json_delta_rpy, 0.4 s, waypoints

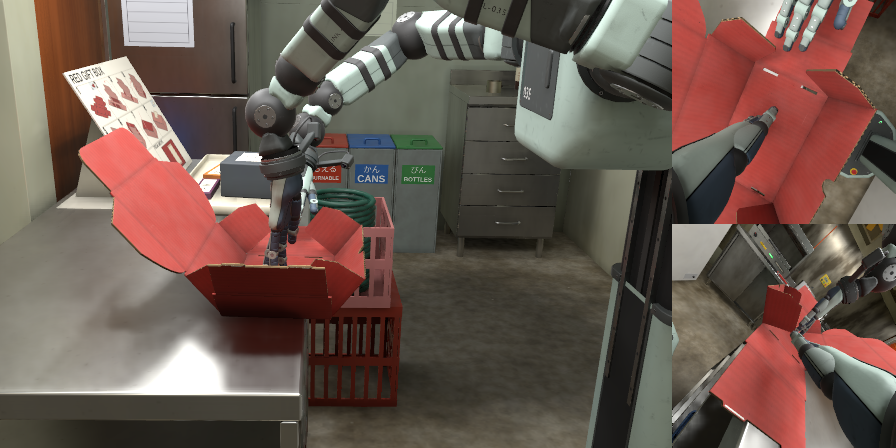R 457 -225 864, 4 21 -98, 16 96 21, 25, tips 46 87 62, 22 121 82, 4 129 86, -15 122 82. L 415 -8 915, -75 20 -63, -61 16 78, 30, tips 47 -87 62, 23 -120 82, 2 -140 68, -15 -122 82. Base. Camera 426 906 1244, -3 -95 -31, -100 2 2

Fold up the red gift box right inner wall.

{"right": {"position": {"x": -37.9, "y": -77.2, "z": -13.8}, "rotation": {"roll": 4.1, "pitch": -0.6, "yaw": -1.3}, "thumb": {"thumb_x": 0.3, "thumb_y": 0.1, "thumb_z": 0.5}, "index": {"index_x": 0.8, "index_y": 0.8, "index_z": -0.6}, "middle": {"middle_x": -0.4, "middle_y": 0.4, "middle_z": -0.4}}, "left": {"position": {"x": -1.6, "y": 1.3, "z": -4.3}, "rotation": {"roll": 0.4, "pitch": 2.1, "yaw": 0.0}, "grip": 0.32, "thumb": {"thumb_x": 0.0, "thumb_y": -0.1, "thumb_z": 0.0}, "index": {"index_x": -0.1, "index_y": 0.0, "index_z": -0.2}, "middle": {"middle_x": 2.5, "middle_y": 8.9, "middle_z": 15.2}, "ring": {"ring_x": -0.6, "ring_y": -0.2, "ring_z": -0.4}}, "base": {"forward": -0.1, "left": -0.1, "turn_left": 0.0}}
